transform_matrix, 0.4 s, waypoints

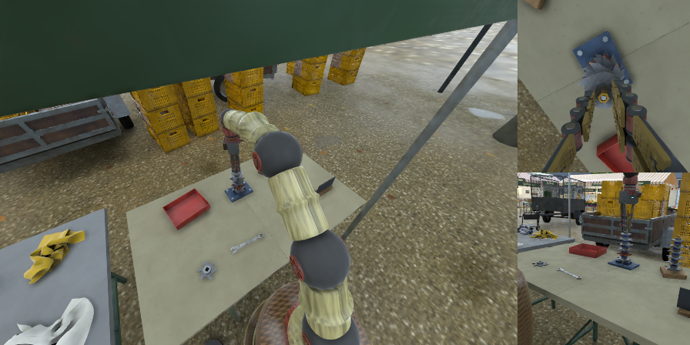R 740 122 215, 0 0 -100, -99 11 0, 22. Base. Camera 58 173 856, 68 -18 -71, -25 -97 0
matrix: -0.107 -0.994 0.004 0.740 -0.994 0.107 0.003 0.122 -0.004 -0.004 -1.000 0.215; gripper: 0.022
base: 0.000 0.000 0.000

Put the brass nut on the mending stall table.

matrix: -0.829 -0.560 0.010 0.741 -0.560 0.829 0.004 0.121 -0.010 -0.002 -1.000 0.215
